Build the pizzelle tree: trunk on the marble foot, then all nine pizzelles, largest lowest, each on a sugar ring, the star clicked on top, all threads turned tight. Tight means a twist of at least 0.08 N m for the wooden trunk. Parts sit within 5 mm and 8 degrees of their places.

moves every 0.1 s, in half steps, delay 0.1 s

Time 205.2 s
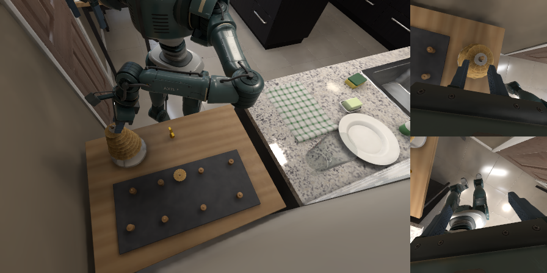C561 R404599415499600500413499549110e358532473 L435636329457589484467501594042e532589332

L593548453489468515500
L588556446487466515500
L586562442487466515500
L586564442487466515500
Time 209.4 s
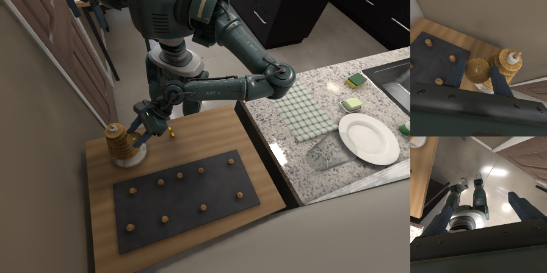C561 R404599415499600500413499549110e358532473 L445635318433565463452500588049e557593343

L424480541500524502500
L447502529500516500500
L472508515500508500500
L489504505
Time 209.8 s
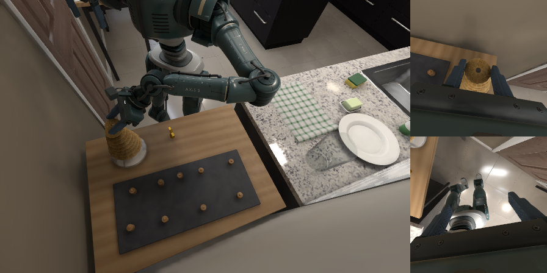C561 R404599415499600500413499549110e358532473 L429630326428565475467500595049e544593336

hold
hold
L496504502
L492508503
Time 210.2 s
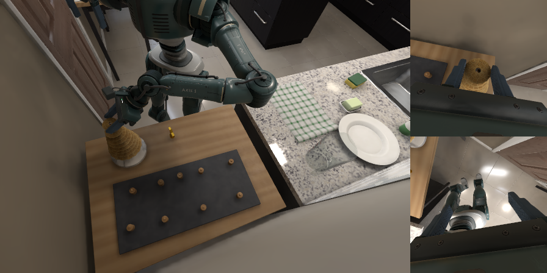C561 R404599415499600500413499549110e358532473 L428630327427564476468500595049e543593336

L494518503
L498528500
L500530500
L500526500500500500514
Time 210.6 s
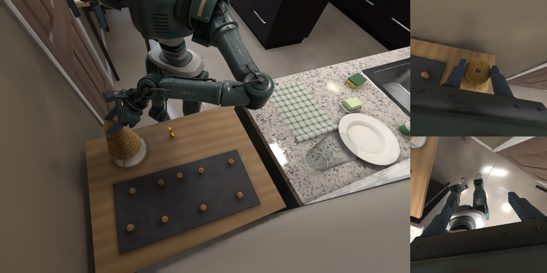C561 R404599415499600500413499549110e358532473 L427635327427564476468500595049e542595336

L500514500
hold
hold
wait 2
L504480502502498498500
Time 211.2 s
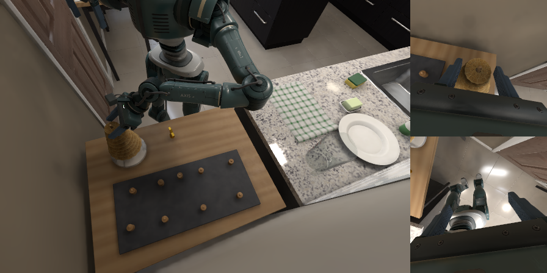C561 R404599415499600500413499549110e358532473 L427637327427564476468500595063e542597336

L510460503504494498473
L516454506508484497500
L521464508515474493500
L531484511519470492500e502478498
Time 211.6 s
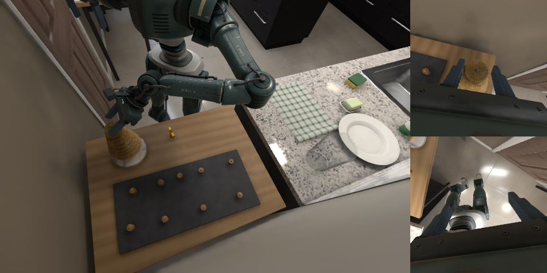C561 R404599415499600500413499549110e358532473 L429631328430566474463498593049e542594336

L539502516521468492500e504486502
L545516516521466492500
L543522516519466492500
L540530518519466490500
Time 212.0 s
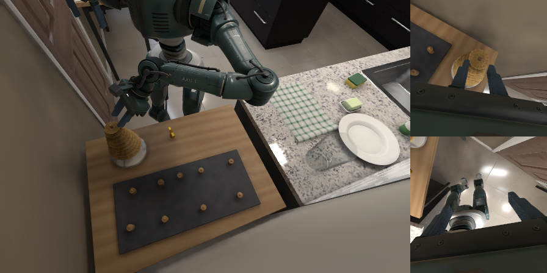C561 R404599415499600500413499549110e358531473 L436630331440574468443488581036e543591336

L538530518519466490500
L538532518521466490500
L539532516521466492500
L537532516519468492500
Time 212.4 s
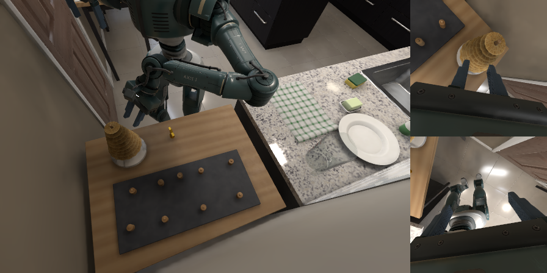C561 R404599415499600500413499549110e358532473 L445636334454582466423483562036e544593336

L537534516519468490500
L534536517519468490500
L534536517519466492500
L534536517521466492500
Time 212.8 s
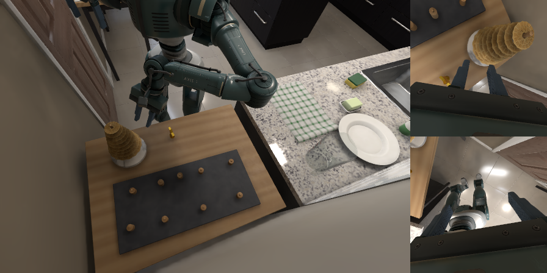C561 R404599415499600500413499549110e358532473 L453643338467589468410481539036e544595336

L534536517521466492500
L533536515519466490500
L533536517519466490500
L533536517519466492500
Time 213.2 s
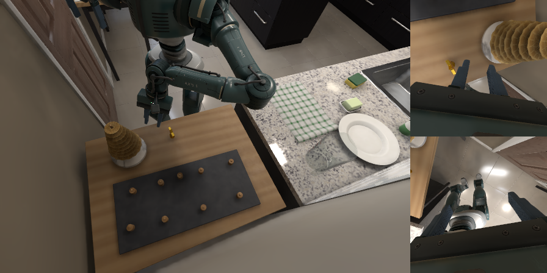C561 R404599415499600500413499549110e358532473 L460651341480595475402483513036e544597337

L533536517519468492500
L531538517519468492500
L531538517521466492500
L529538517521466492500
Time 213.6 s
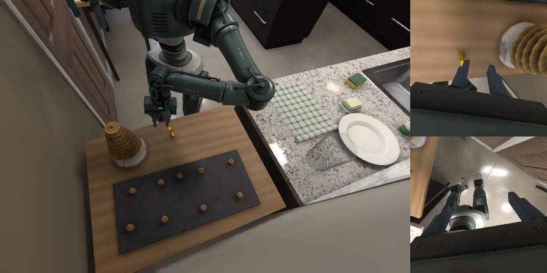C561 R404599415499600500413499549110e358532473 L467658345491598485401489487036e545600338

L527538517519468492500e506506503
L521534514515472491500
L513524507513478493500
L506514505
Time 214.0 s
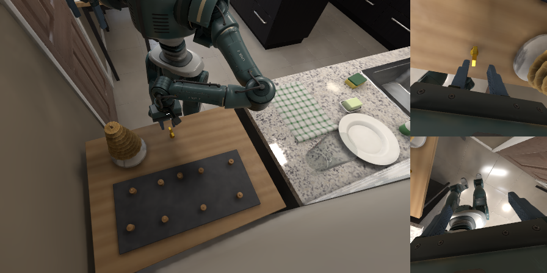C561 R404599416499600500413499549110e358532473 L472666348499600497407498464036e546602339

hold
L500500500500500500500
hold
L500502498
L504510496500496500500
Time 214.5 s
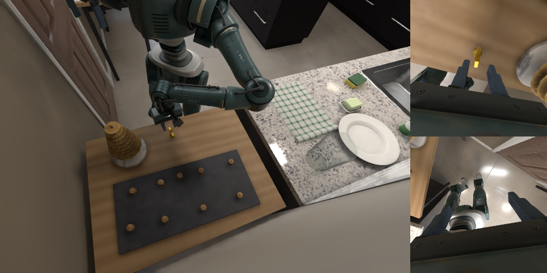C561 R404599415499600500413499549110e358532473 L473668349500600500409500459036e546603339

L508524497500494500500
L508552497500494500500
L504572498
L502560500
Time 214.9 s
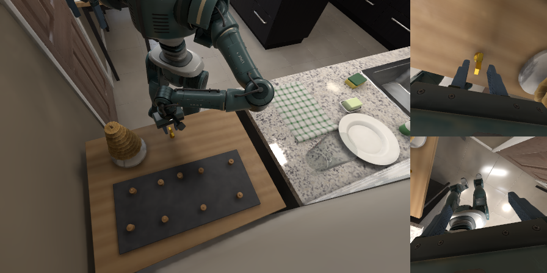C561 R404599416499600500413499549110e358532473 L474676348500600500410501456036e547605340

L500530500498500500464
L500512500
hold
hold
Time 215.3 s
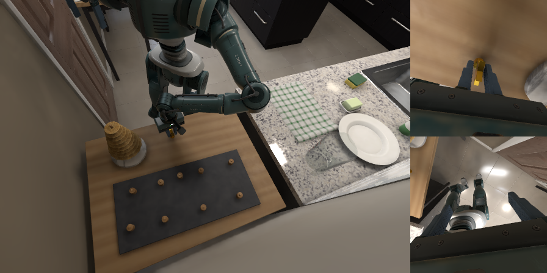C561 R404599415499600500413499549110e358532473 L474682348501600500410500456017e546608341

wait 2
L500500500
L500496500
L498472500
L496440500
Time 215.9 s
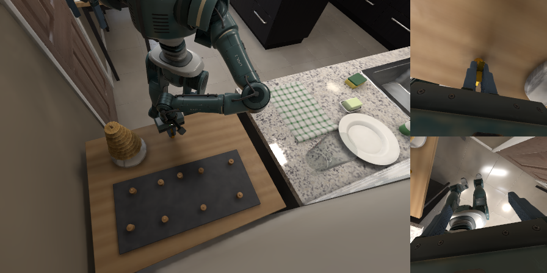C561 R404599415499600500413499549110e358532473 L474682348501600500410500456010e546608341

L488412497502500500500
L478396494
L465392489
L455398488500498500500e458462474
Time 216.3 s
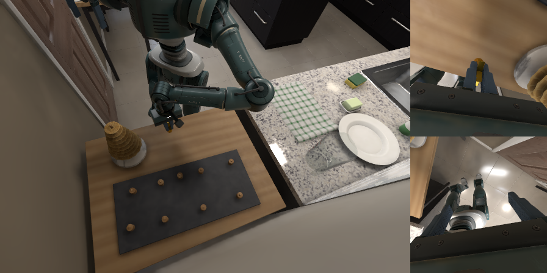C561 R404599415499600500413499549110e358532473 L472665347500600500410500456010e546603339

L443404483
L436408480
L428414479502498500500
L422420476
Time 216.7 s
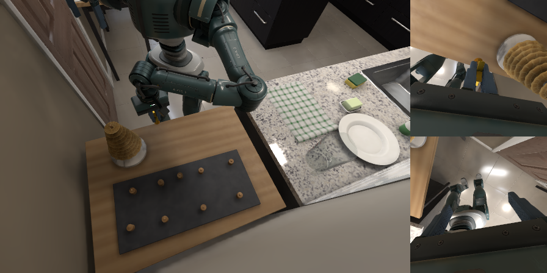C561 R404599415499600500413499549110e358532473 L461645344501600500411500455010e535595333

L418426474
L412430471
L409442469500498502500
L407454469
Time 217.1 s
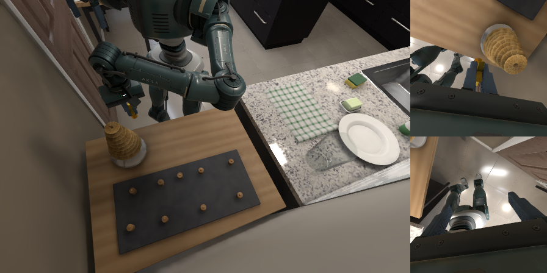C561 R404599415499600500413499549110e358532473 L444629338501600500411501454010e517589330

L422480474e429480505
Re498496498 L444504481e449490507
L471512489
hold
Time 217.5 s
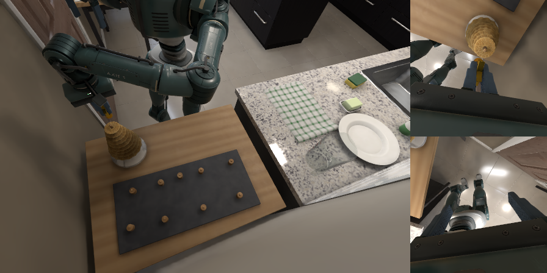C561 R404599415499600500413499549110e358531473 L428624333500600500412501453010e501584331

hold
hold
L510502483
L517504469
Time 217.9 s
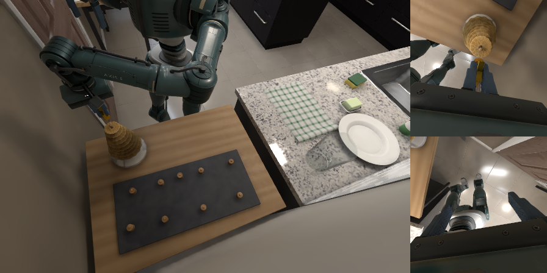C561 R404599415499600500413499549110e357532473 L427624332500600500412500453010e500585331

L519506470
L512508481
L505518490
L500528496
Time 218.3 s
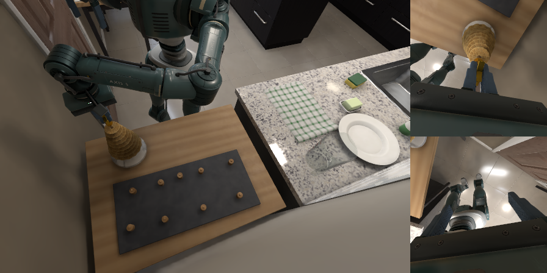C561 R404599415499600500413499549110e357532473 L430626327500600500412500453010e503585330

L500522500
hold
L500500500
hold
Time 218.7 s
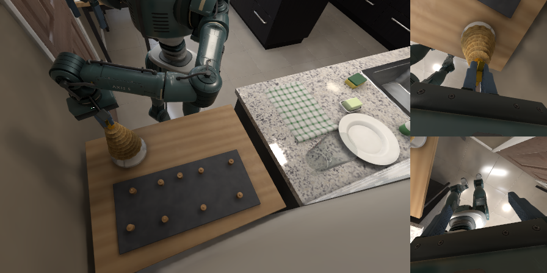C561 R404599415499600500413499549110e357532473 L430629327500600500412500453010e504587330

L500502500
L500510500
L500518500
L502526500
L502534498
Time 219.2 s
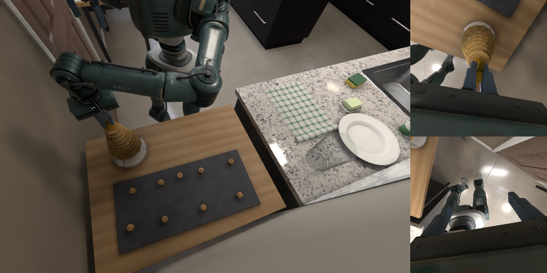C561 R404599416499600500413499549110e357532473 L430630327500600500412500453010e504588330

L502536498
L502536498500500498500
hold
hold
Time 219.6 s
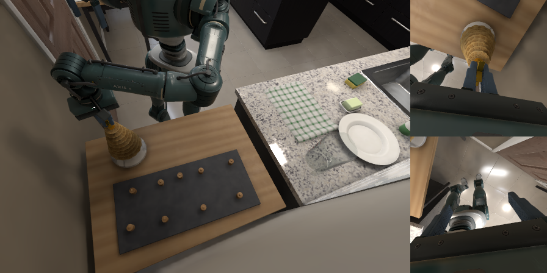C561 R404599416499600500413499549110e357532473 L430630327500600499412499453010e504588330

L502524498
L502512498
L502504498
L502498500
hold
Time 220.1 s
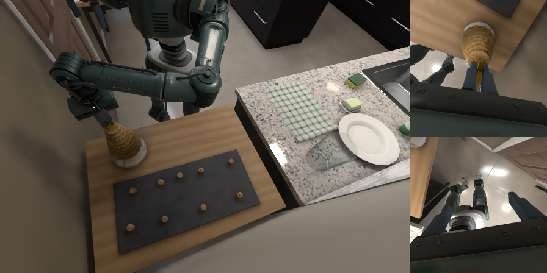C561 R404599416499600500413499549110e357532473 L430630327500600500412500453010e503588330

L500496498
hold
hold
hold
L502498500500500500524
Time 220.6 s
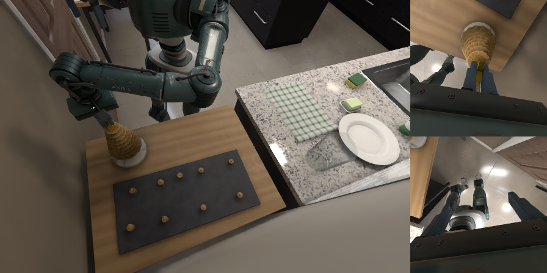C561 R404599415499600500413499549110e357532473 L430630327500600500412500453010e503588330

hold
hold
hold
hold
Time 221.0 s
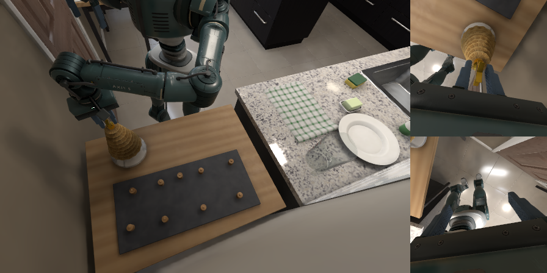C561 R404599415499600500413499549110e357532473 L430629327500600500412500453032e503588330

hold
L500494500
L500470500
L500444504500500500540
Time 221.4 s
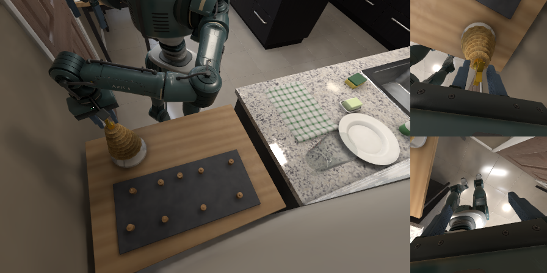C561 R404599415499600500413499549110e357532473 L430629327501600500412500453034e503588330

L504424516500500502540e502442502
L515420534500500500540e516430504
L530440561500500500540e532432505
L541470580502500500540e538462502
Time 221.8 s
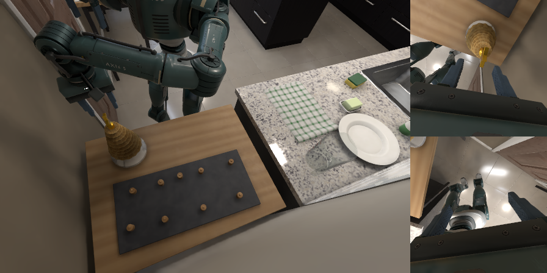C561 R404599416499600500413499549110e358533473 L432613331500600499412500453061e504578331

L539490574502500500540e534488499
L529496557502500500535e520496500
L515502532
L505502511
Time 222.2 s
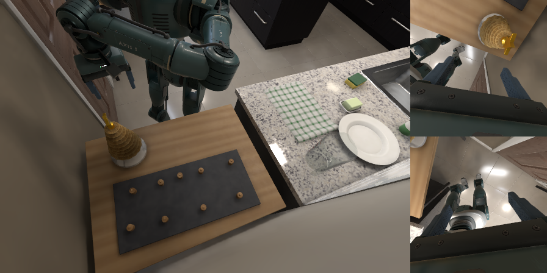C561 R404599415499600500413499549110e358532473 L439611345500600499412500453097e511572331

hold
hold
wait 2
L498500500
hold
